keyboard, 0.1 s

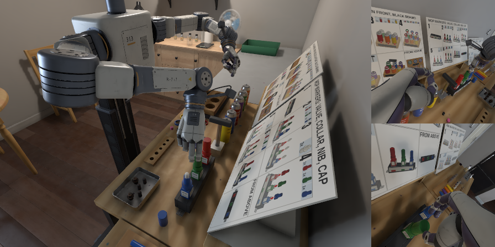R 31 426 421, 0 100 3, -15 3 -99, 36, tips 15 21 124, 24 72 125, 6 72 125, -10 40 64, -22 39 58. L 160 317 806, -56 64 -52, -68 0 74, 0, tips 33 -78 95, 28 -110 121, 5 -40 64, -9 -38 59, -22 -37 55. Base. Camera 601, 0 60 80, 100 1 0

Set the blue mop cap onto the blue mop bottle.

R> a10 s13 q10 ring 0 0 1
